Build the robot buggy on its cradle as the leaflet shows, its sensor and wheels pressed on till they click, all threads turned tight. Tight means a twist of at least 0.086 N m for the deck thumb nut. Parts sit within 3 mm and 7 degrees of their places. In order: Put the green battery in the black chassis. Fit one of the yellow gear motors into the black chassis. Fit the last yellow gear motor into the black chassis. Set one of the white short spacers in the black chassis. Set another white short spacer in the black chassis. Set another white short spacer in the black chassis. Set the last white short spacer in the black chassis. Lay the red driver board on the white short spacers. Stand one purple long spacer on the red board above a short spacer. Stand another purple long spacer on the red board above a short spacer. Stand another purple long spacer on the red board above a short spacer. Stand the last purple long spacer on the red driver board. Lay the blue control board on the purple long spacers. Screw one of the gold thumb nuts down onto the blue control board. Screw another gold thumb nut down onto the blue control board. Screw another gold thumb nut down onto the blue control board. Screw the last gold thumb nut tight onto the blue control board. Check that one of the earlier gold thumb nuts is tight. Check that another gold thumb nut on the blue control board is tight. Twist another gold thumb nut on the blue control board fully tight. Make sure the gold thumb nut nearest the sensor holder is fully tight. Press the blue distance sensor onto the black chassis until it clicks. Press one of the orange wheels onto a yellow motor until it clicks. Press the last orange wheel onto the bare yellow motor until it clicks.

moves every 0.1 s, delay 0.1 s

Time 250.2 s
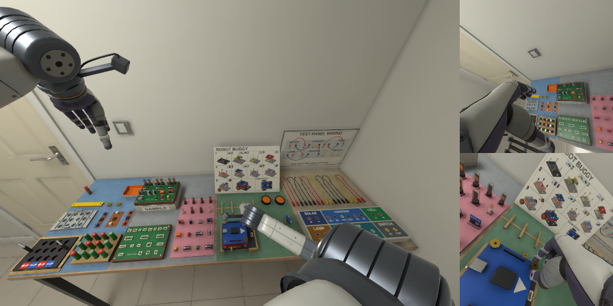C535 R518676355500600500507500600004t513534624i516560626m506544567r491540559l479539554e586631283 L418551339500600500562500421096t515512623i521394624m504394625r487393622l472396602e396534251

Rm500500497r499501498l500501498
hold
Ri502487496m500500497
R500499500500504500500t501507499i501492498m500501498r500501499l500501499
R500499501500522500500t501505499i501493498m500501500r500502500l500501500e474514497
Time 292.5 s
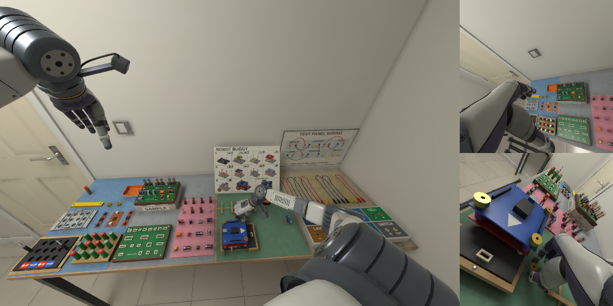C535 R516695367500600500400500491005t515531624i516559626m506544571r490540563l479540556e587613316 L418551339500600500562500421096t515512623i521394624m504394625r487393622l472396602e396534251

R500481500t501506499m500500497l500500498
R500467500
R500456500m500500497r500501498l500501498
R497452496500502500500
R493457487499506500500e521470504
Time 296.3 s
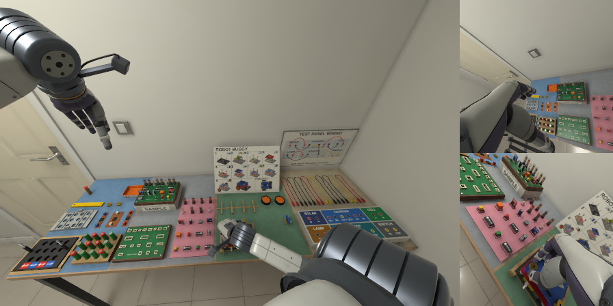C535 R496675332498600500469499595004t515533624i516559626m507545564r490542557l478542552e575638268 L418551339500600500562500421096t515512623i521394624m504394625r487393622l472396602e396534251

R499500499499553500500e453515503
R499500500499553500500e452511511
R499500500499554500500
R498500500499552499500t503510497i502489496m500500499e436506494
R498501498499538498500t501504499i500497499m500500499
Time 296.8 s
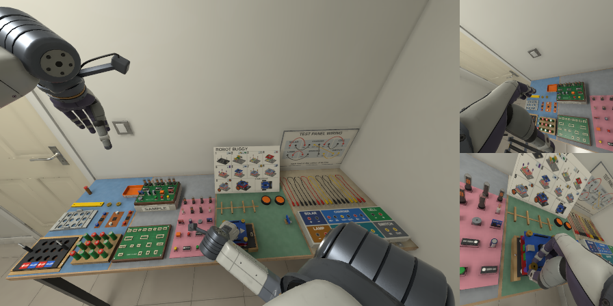C535 R496675332497600501559501581005t515532624i516559626m507545564r489543557l478542551e547644266 L418551339500600500562500421096t515512623i521394624m504394625r487393622l472396602e395534251

R498502498498520497500t500499500i500501500m500500501e477500506
R500502499499489498500t500496500i499502500m500500501e519500515
R501501500499460499500t500494500i500503499
R502501499499444500500t500496500i499504499m500498503r500500502l501498502
R500500499500441501500i500504499m500499504r500498506l500499503
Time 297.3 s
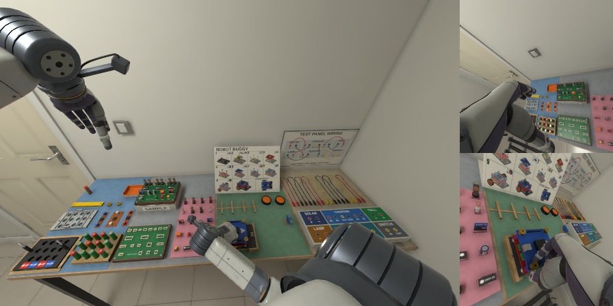C535 R496676332501600500550500587011t514529624i515564626m507545564r489543557l478542551e559643271 L418551339500600500562500421096t515512623i521394624m504394625r487393622l472396602e396534251

R500499500500442501500t501500500i500501500m500497505l501498506
R499499501500441501500m500498504r500500502
R499500501500441501500m500499504r500500502l500500503e564456549
R500500500500441501500t500505500i500494500m499501505r500499504l500500503
R500499500499440501500t500504500
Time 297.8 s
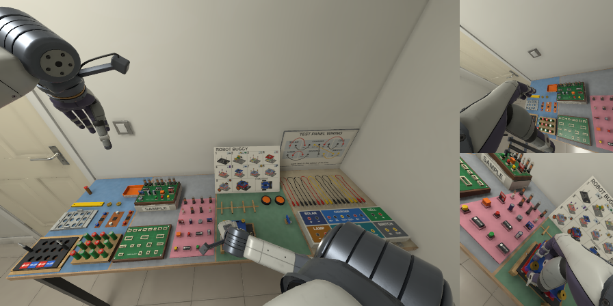C535 R496676331501600500450500586011t515528624i515566626m507542571r490541563l478540558e592625293 L418551339500600500562500421096t515512623i521394624m504394625r487393622l472396602e396534251

R500499501499449501500t500504500i501494500
R500499502499488501500t500504500i500498499m500501501
R500499502500531501500
R500499500500554501500t500503499i501493498
R501498500501560500500t501508497i502489497m500500497r500501498l501500498e454556438
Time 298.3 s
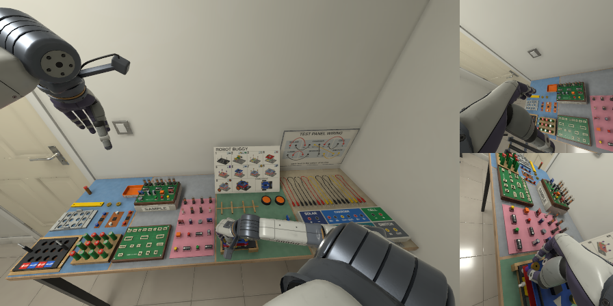C536 R496676331501600499431501573005t515533625i515562625m506544574r490540566l478539560e592624292 L418552339500600500562500421096t515512623i521394624m504394625r487393622l472396602e396534251

R500499501501561500500t502511496i503484496r500500497
R500499502501560499500m500500497l501500497e432540454
R500499501500560499500m500500497r500500497
R501500500500561499500i501488496m500500497r500500497l501500497e424522473
R501500499500561499500t502511497m500500497
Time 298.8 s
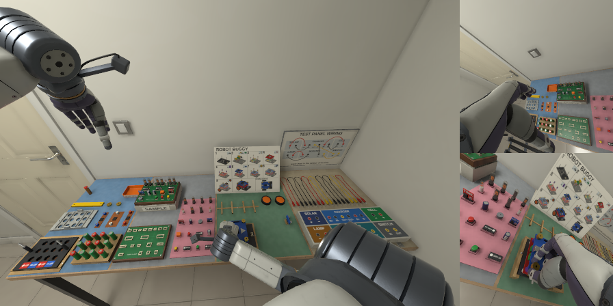C536 R496676332499600499529501596002t515534624i517559626m506544570r490540562l479539557e559643270 L418551339500600500562500421096t515512623i521394624m504394625r487393622l472396602e396534251

R501499498500552499500t501508498i500491497l500500499
R501499498500513499500t500503499i500497499m500500501r500500501l500500501
R501500499500471499500t499499500i500501500e536497507
R502500499500447499500t500496500i501502500
R502500498500441500500t499495500i500503499e574484523
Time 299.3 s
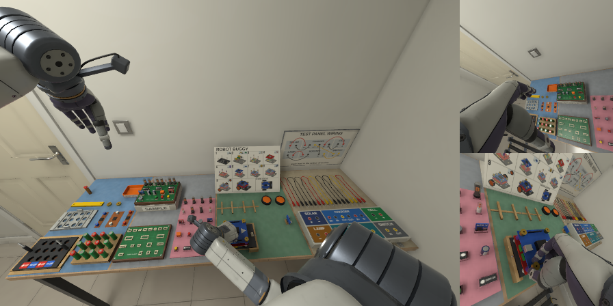C535 R496676332500600500550500586004t516534624i517561626m506544569r490540562l479539556e559643270 L418551339500600500562500421096t515512623i521394624m504394625r487393622l472396602e396534251

R501500499500440501500
R499500500500439501500t500499500e573466542
R498499501499440501500t500501500
R499499500499440501500t500504501i499497500m500500505r500500504l500500504
R499499500499441501500
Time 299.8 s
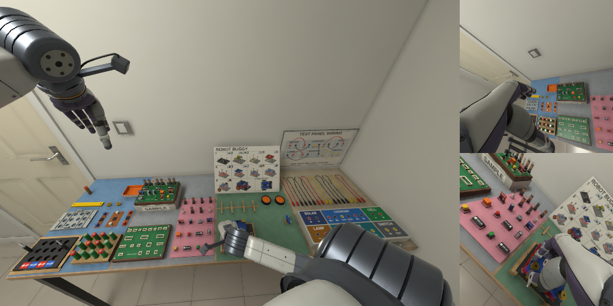C535 R496676331501600500450501587009t515530624i517564625m506544570r490540562l479539556e591625292 L418551339500600500562500421096t515512623i521394624m504394625r487393622l472396602e396534251

R500499501500448501500t499504500i499496500e527442561
R501499502500488501500t499500500i500496500
R500499502500530501500i500495500
R500499500500553501500t499505499i500497499l500500499
R501499500501559500500t501511497i501493497m500500497r500501498l500500498
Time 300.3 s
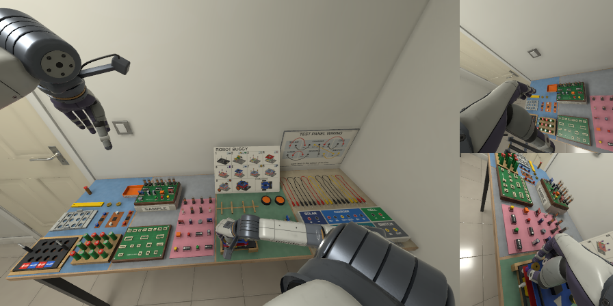C536 R496676331500600499432501573005t515532625i516559626m506544574r490540566l479539560e592624293 L418552339500600500562500421096t515512623i521394624m504394625r487393622l472396602e396534251

R502499501501561499500t502514496i502488495r500500497l501500497e441550444
R501499501500557499500t501511497i502486495m500500497r500500497
R501499501500537499500m500500497r500500497l501501497
Rt499510497m500500497r500500497
R502500500501502499500i502488496m500500497r500500497l500500498
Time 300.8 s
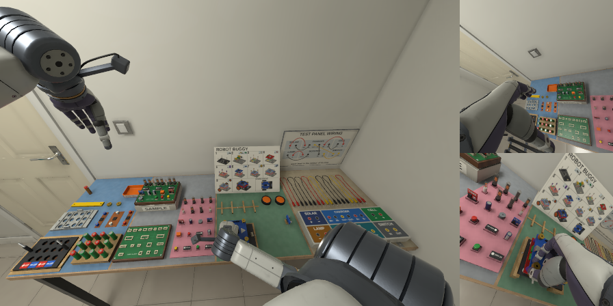C535 R496675331500600499510501599002t516535624i516560625m506544570r490540562l479540556e570640274 L418551339500600500562500421096t515512623i521394624m504394625r487393622l472396602e397534251

Rm500500497r500500497l500500498
hold
R501500500500512500500m500500497r500501497l500501498
R501500500500534500500e458511486
R501500500500551499500m500500497l500501498
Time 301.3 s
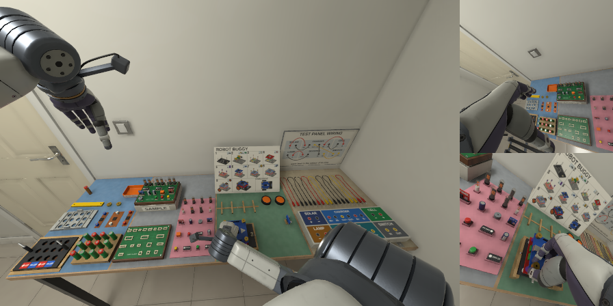C535 R496676332499600500523500597002t516535624i516560625m506544566r490541558l479541553e562642271 L418551339500600500562500421096t515512623i521394624m504394625r487393622l472396602e396534251

R501500499500557499500
R501500498499534499500t499505498i500494498m500500499
R501500499499490499500t501500500i499500500m500500501l500500501e513499504
R502500500500455500500t501498500i500502500m500500502
R502500499500441500500t500495500i500503500e575488519
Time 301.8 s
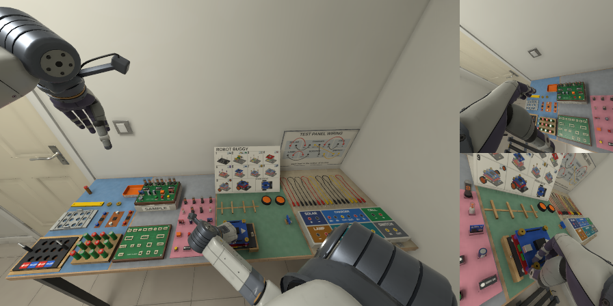C535 R497676332501600500560500580003t517535624i515562626m507544564r490541557l478541552e554644268 L418552339500600500562500421096t515512623i521394624m504394625r487393622l472396602e397534251

R501499499500439501500i500503500
R499499500500439501500e575471537
R498500500500439501500t499498500m500500502r500500502l500500502
R498500500500439501500t499498500m500501503r500501504l500500503
R499499499499438501500t499504500i500494500m500499508r500499509l501498507
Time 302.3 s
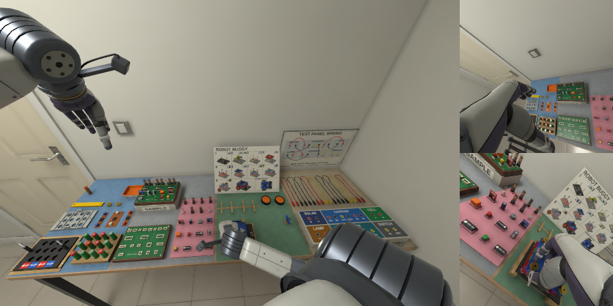C535 R496676332501600500461500592010t516530624i516565626m507544567r490541558l478541553e588629288 L418551339500600500562500421096t515512623i521394624m504394625r487393622l472396602e396534251

R499499499499438501500
R501499500500464501500i500493499e519458544
R501499502500510501500t499498500i500493500
R499499500500544501500t499503499i501495499
R500499499500558501500t499509498i501492497m500500498r500500498l500500498
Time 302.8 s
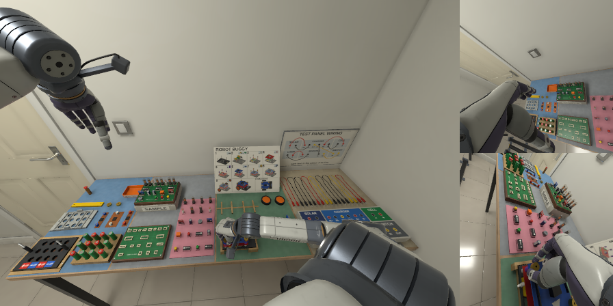C536 R496676331501600499425501567005t516531625i516559627m507543574r490540566l479539560e593622295 L418552339500600500562500421096t515512623i521394624m504394625r487393622l472396602e396534251

R502499500500559500500t501514496i502488495m500500497r500500497e448551441
R502499501500559499500i502487495m500500497l501500497
R502500501501558498500i502486495m500500497r500500497e430534461
R501500500500560498500m500500497r500500497l501501497
R501500499500559499500i502487495m500500497r500500497e425516478
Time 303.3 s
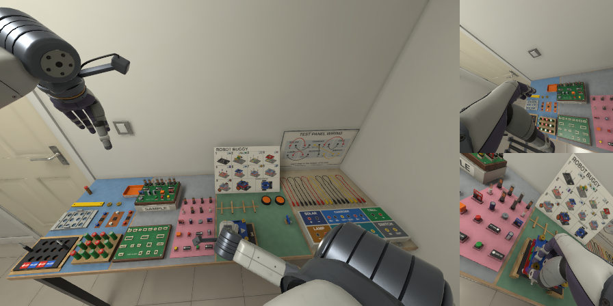C535 R496675332499600500520500598002t517534624i516559626m507543570r490540562l479539556e562642270 L418551339500600500562500421096t515512623i521394624m504394625r487393622l472396602e396534251

R501500498500559499500m500500497r500500497l500500498
R501500498500533499500t499505499i501493498m500500499r500500499
R500500498500488499500t500501500i500501500m500500502r500500502l500500501
R501500500500454499500t501498500i500502500m500500502r500500502e557495513
R501500499500441500500t500496500i500503500
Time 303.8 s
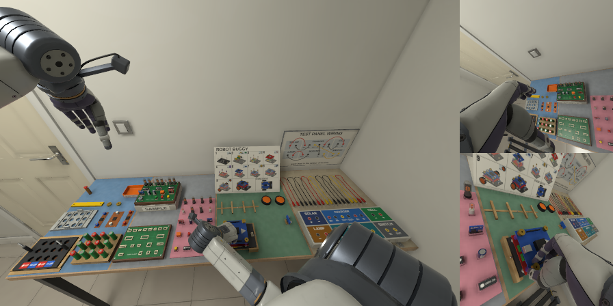C535 R497676332500600500560500580004t518534624i516561626m507544569r491540561l479540555e554644268 L418552339500600500562500421096t515512623i521394624m504394625r487393622l472396602e397534251

R501500499499439500500t499495500i500503500e577480529
R499499500500439500500
R497499500500439501500t499500500i499502500
R498500500499438501500i499502500m500500501r500500501l500500501e564452556
R499500499499438501500t498505500i500493499m499500505r499500505l500499504
